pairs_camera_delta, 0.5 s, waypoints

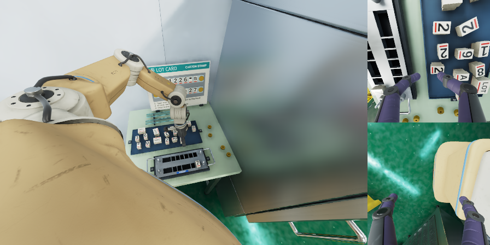R 211 819 527, 0 64 77, -73 -53 44, 126, tips 0 -74 146, 0 74 147. L -4 102 715, 7 63 77, -16 -76 63, 34, tips 0 26 146, 0 -25 146. Base. Head 43 50. Camera 1524, 0 -64 -77

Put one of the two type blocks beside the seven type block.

R: position x=+0 y=+0 z=+0 thumb thumb_x=+0 thumb_y=+0 thumb_z=+0 index index_x=+0 index_y=+0 index_z=+0 | L: position x=-11 y=-12 z=+15 rotation rx=-0.4 ry=-3.1 rz=+2.7 grip=+1 index index_x=+0 index_y=+1 index_z=+0 | base forward=+0 left=+0 turn_left=+0.0
